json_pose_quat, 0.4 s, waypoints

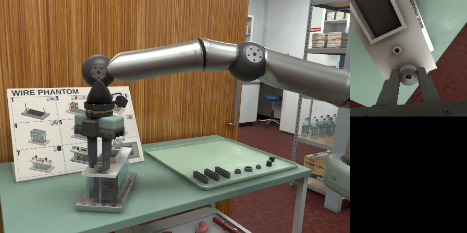R 764 -78 982, 0 0 -100, -83 55 0, 26. Base. Camera 739 643 1242, -21 -96 -19, -98 21 4
{"arm": {"position": [0.764, -0.078, 0.982], "rotation": [0.002, -0.472, 0.882, -0.001], "gripper": 0.026}, "base": [0.000, 0.000, 0.000]}

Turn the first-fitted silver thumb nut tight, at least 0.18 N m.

{"arm": {"rotation": [-0.001, -0.394, 0.919, -0.001], "gripper": 0.000}}
